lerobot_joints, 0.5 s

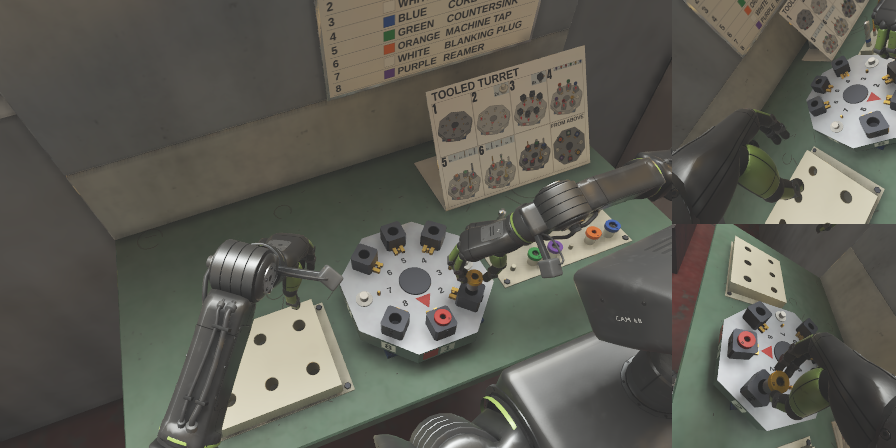R joints 82 36 -74 133 -110 73 -142, 337 -4 160, 0 -1 -100, 51 86 -1, 24, tips 15 26 124, 24 66 126, 6 66 125, -10 42 56, -22 42 51. L joints 119 85 -89 121 103 -77 9, 380 313 276, 0 0 -100, -86 51 0, 58, tips 15 -10 125, 24 -83 126, 6 -83 125, -10 -40 66, -21 -40 59. Torso joints 467. Base. Camera -42 339 929, 61 -15 -78, -34 -93 -10
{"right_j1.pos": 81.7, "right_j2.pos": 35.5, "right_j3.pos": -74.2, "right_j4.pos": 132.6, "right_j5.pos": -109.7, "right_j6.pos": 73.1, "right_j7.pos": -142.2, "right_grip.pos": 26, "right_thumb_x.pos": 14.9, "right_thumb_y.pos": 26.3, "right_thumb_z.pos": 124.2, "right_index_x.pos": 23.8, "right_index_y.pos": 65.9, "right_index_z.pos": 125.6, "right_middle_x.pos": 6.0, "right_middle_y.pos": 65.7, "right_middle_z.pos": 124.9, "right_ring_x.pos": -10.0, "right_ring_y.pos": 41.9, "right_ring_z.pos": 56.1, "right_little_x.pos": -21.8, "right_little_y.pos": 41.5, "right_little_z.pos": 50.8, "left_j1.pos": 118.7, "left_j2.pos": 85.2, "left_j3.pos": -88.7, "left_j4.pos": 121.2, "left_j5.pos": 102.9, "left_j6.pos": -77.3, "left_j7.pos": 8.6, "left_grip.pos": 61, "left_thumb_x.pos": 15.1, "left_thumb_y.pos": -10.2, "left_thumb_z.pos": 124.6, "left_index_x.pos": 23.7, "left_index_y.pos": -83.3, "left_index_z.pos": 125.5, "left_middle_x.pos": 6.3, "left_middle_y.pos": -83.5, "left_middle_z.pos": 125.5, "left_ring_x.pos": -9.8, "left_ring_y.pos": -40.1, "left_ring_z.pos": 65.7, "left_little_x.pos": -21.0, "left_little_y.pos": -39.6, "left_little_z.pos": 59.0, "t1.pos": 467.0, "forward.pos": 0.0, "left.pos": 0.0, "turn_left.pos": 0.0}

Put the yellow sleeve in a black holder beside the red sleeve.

{"right_j1.pos": 80.8, "right_j2.pos": 35.5, "right_j3.pos": -74.9, "right_j4.pos": 132.9, "right_j5.pos": -111.1, "right_j6.pos": 72.7, "right_j7.pos": -141.9, "right_grip.pos": 10, "right_thumb_x.pos": 16.3, "right_thumb_y.pos": 37.3, "right_thumb_z.pos": 121.7, "right_index_x.pos": 22.7, "right_index_y.pos": 59.5, "right_index_z.pos": 123.8, "right_middle_x.pos": 6.0, "right_middle_y.pos": 61.5, "right_middle_z.pos": 123.3, "right_ring_x.pos": -10.1, "right_ring_y.pos": 42.1, "right_ring_z.pos": 56.0, "right_little_x.pos": -21.2, "right_little_y.pos": 41.1, "right_little_z.pos": 51.1, "left_j1.pos": 118.7, "left_j2.pos": 85.2, "left_j3.pos": -88.7, "left_j4.pos": 121.2, "left_j5.pos": 103.0, "left_j6.pos": -77.2, "left_j7.pos": 8.5, "left_grip.pos": 61, "left_thumb_x.pos": 15.1, "left_thumb_y.pos": -10.4, "left_thumb_z.pos": 124.6, "left_index_x.pos": 23.7, "left_index_y.pos": -84.1, "left_index_z.pos": 125.5, "left_middle_x.pos": 6.3, "left_middle_y.pos": -84.3, "left_middle_z.pos": 125.5, "left_ring_x.pos": -9.9, "left_ring_y.pos": -40.1, "left_ring_z.pos": 65.5, "left_little_x.pos": -21.5, "left_little_y.pos": -39.5, "left_little_z.pos": 58.4, "t1.pos": 467.0, "forward.pos": 0.0, "left.pos": 0.0, "turn_left.pos": 0.0}
